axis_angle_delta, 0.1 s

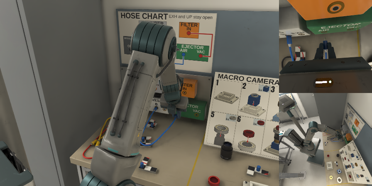R 603 206 915, 43 16 -89, 35 -94 0, 13. Base. Camera -175 -371 1490, 62 65 -43, 71 -70 -4

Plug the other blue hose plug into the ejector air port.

position: 0.6 0.2 -0.3; rotation: 0.51 -0.44 0.74 0.4; gripper: 0.0
base: 0.0 0.0 0.0
